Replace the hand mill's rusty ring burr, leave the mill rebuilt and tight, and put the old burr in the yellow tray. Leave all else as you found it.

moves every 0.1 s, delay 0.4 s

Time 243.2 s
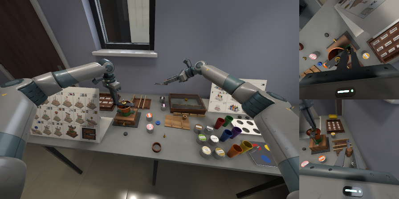C538 R529593427428557539547500588027e609563321 L439616389500600500419500559013e380553327

hold
L501498498500490501500
L501498498500467501500
L501499498500446500500e503499502
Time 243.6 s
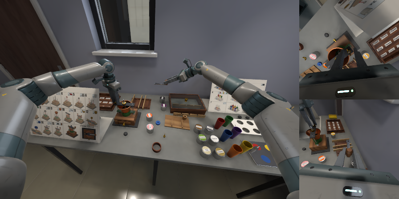C538 R529593427428557539547500588027e610563321 L438616389501600500419501559038e381553326

Re495505502 L501499499500432500500
L500499499500426500500
L500499499500424500500e502500501
L500498499501424500500
L500499499501424501500
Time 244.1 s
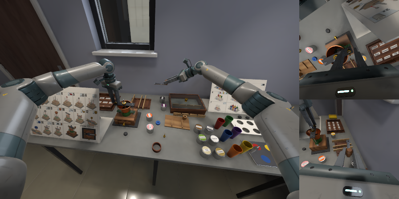C538 R529593427428557539547500588027e609563321 L439616389500600500406500535038e381553327

L500499498500424501500
Re496501502 L501499498500423500500e504500503
L501499499500423500500
L501499499500424500500
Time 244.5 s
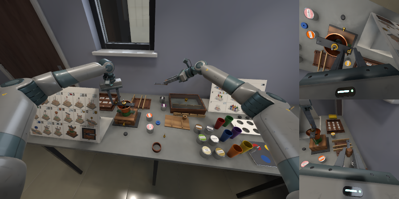C538 R529593427428557539547500588027e609563321 L439616389501600500411500454038e381552326

L500498499500424500500e503500502
L500498499500424500500
Re496500502 L500499499500424500500e503498502
L500499498500440500500
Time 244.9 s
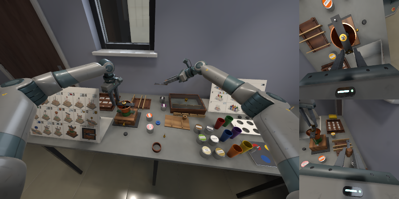C538 R529593427428557539547500588027e609563321 L439616389500600500477500403038e381552326

L500499498500464500500
L500498499500484500500
hold
hold
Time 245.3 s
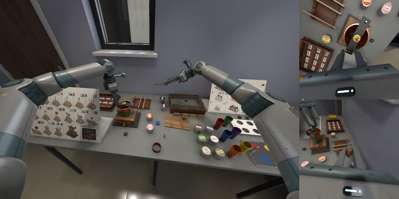C538 R529594427428557539547500588027e609563321 L439616389500600500558500418038e381553327

L501499498
hold
hold
L500499499500500500462
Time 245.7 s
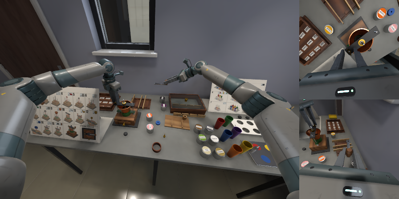C538 R529593427428557539547500588027e610563321 L438616389500600500580500441038e381552326

L500499499
hold
hold
L500499499500506500500
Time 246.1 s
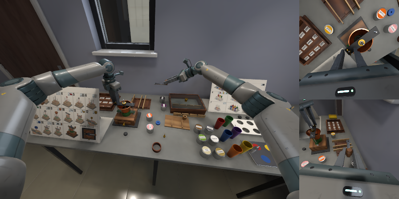C538 R529593427428557539547500588027e610563321 L439616389500600500581500441033e381552326

L500499499500525500500
L500499499500544500500
L500499499500558500500
Re496501502 L500499499500563500500e503500502
L500499499500565500500
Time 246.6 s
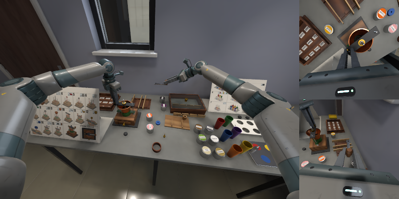C538 R529593427428557539547500588027e609563321 L439616389500600500580500440013e381552326

L501499499500566500500
L500499499500567500500
L500499499500560500500e503501502
Re494506503 L500499499500542500500
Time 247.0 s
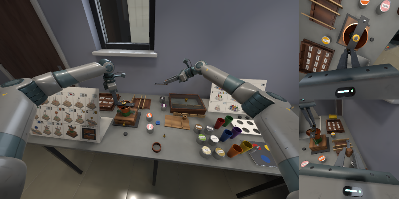C538 R529593427428557539547500588027e609563321 L439616389500600500536500407013e381552327

hold
hold
hold
hold
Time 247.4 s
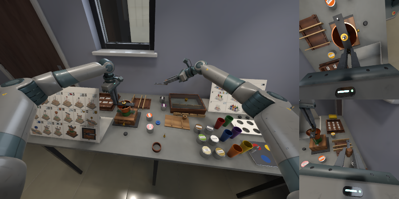C538 R529593427428557539547500588027e609562321 L439616389500600500465500406013e381552327

L500499499500500500525
hold
L501499498
hold
